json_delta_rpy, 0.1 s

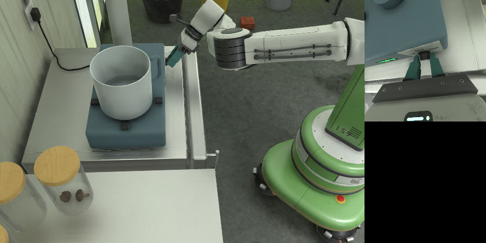R 441 -614 901, 57 -28 -77, -68 -68 -26, 27. Camera 1132 72 1762, -46 -42 -78, -68 73 1

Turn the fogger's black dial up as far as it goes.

{"arm": {"position": {"x": 0.1, "y": 0.1, "z": 0.3}, "rotation": {"roll": 4.3, "pitch": -4.2, "yaw": -0.2}, "grip": 0.00}}
